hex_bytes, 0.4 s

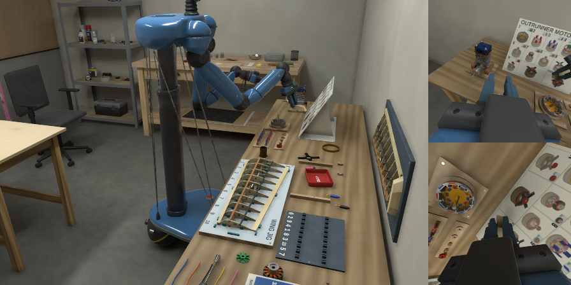R 454 611 1955, 34 94 -4, 82 -28 50, 16. L 338 547 2220, 94 34 -6, -6 0 -100, 24. Base. Camera 752, -1 40 92, 100 2 0

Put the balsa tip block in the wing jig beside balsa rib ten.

804803801800800800E1D7FE7FC801800800800BE57744F26A4
